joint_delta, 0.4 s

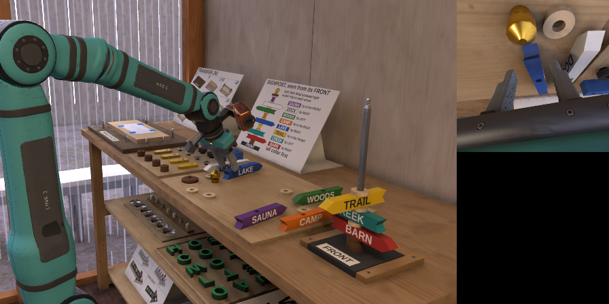R joints -12 -9 121 -5 38 8, 640 113 874, 50 5 -87, -12 99 0, 48. Camera -241 -982 1288, 61 75 -26, 78 -62 1

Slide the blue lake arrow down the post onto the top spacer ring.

R502521505502473495500
